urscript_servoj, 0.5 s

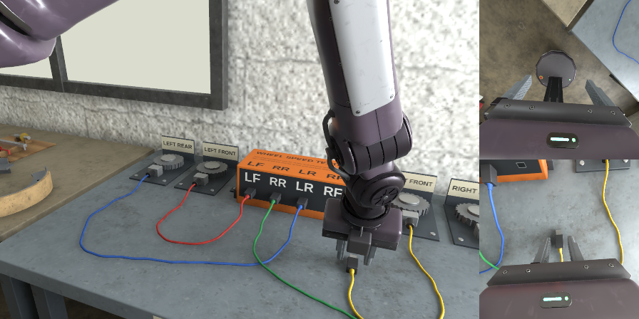R joints 19 118 -88 95 0 11 121, 223 -711 854, 35 -22 -91, -54 -84 0, 34. L joints 138 12 -106 124 -58 36 -155, 308 -16 1062, 0 0 -100, 0 -100 0, 110. Torso joints 727. Base. Camera -225 -390 1242, 90 -22 -38, -24 -97 1
servoj([0.3277, 2.0653, -1.5293, 1.6523, 0.0001, 0.1843, 2.1202]) # right
rq_move(177) # right
servoj([2.3999, 0.2096, -1.8468, 2.1556, -1.0162, 0.6200, -2.7020]) # left
rq_move(0) # left
set_torso([0.727])
set_base([0.000, 0.000, 0.0000])

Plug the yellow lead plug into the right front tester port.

servoj([0.3300, 2.0174, -1.5490, 1.6201, 0.0179, 0.1696, 2.1167]) # right
rq_move(255) # right
servoj([2.4001, 0.2103, -1.8468, 2.1565, -1.0162, 0.6199, -2.7018]) # left
set_base([0.000, 0.000, -0.0002])
